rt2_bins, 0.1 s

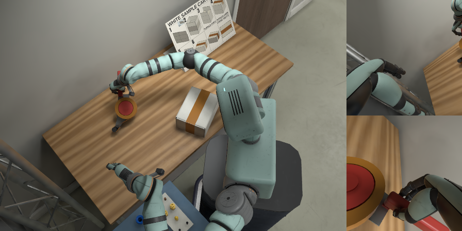R 652 -317 120, -4 -23 -97, 99 11 -7, 17, tips 11 23 104, 20 52 105, 3 54 105. L 477 174 353, 31 -15 -94, -85 39 -35, 78, tips 13 6 105, 18 -84 106, 3 -85 106. Base. Camera 197 500 1419, 11 -48 -87, -99 -16 -4

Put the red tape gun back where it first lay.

0 124 125 125 134 130 117 250 128 128 128 128 128 128 128 127 127 128 128 128 128 128 128 10 128 128 128 128 128 128 128 128 128 128 128 128
